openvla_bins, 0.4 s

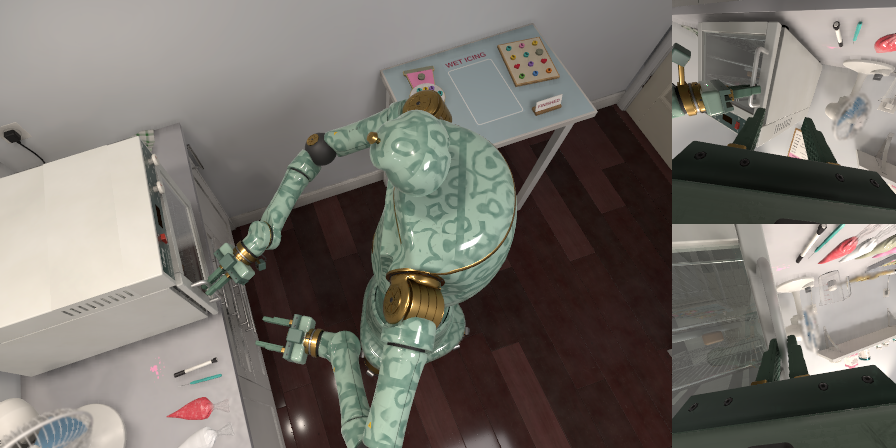R -343 174 1260, -73 69 2, 63 68 -37, 12. L -183 276 1196, -95 -13 28, -23 89 -39, 52. Base. Camera 1428, -8 -42 -91

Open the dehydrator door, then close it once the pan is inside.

117 133 127 127 130 132 106 128 128 128 128 128 128 120 128 128 128
